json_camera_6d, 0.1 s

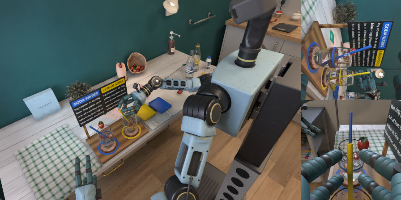R -133 51 905, -71 64 -28, -66 -48 58, 19, tips 18 -18 131, 19 18 132, -19 17 131, -19 -18 131. L -248 274 704, -28 -57 78, -1 -81 -59, 112, tips 19 66 131, 19 -66 131, -19 -66 131, -19 66 131. Base. Camera 823, -4 -76 -65
{"right": {"position": [-0.133, 0.051, 0.905], "rotation": [-0.239, -0.602, -0.762, -0.659, -0.476, 0.583], "gripper": 0.019, "thumb": [0.018, -0.018, 0.131], "index": [0.019, 0.018, 0.132], "middle": [-0.019, 0.017, 0.131], "ring": [-0.019, -0.018, 0.131]}, "left": {"position": [-0.248, 0.274, 0.704], "rotation": [-0.961, 0.172, -0.218, -0.009, -0.806, -0.592], "gripper": 0.112, "thumb": [0.019, 0.066, 0.131], "index": [0.019, -0.066, 0.131], "middle": [-0.019, -0.066, 0.131], "ring": [-0.019, 0.066, 0.131]}, "base": [0.000, 0.000, 0.000]}

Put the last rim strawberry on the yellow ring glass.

{"right": {"position": [-0.126, 0.046, 0.908], "rotation": [-0.239, -0.602, -0.762, -0.659, -0.476, 0.583], "gripper": 0.020, "thumb": [0.018, -0.019, 0.131], "index": [0.019, 0.018, 0.132], "middle": [-0.019, 0.019, 0.131], "ring": [-0.019, -0.019, 0.131]}, "left": {"position": [-0.248, 0.274, 0.704], "rotation": [-0.961, 0.170, -0.219, -0.008, -0.807, -0.591], "gripper": 0.112, "thumb": [0.019, 0.066, 0.131], "index": [0.019, -0.066, 0.131], "middle": [-0.019, -0.066, 0.131], "ring": [-0.019, 0.066, 0.131]}, "base": [0.000, 0.000, 0.000]}
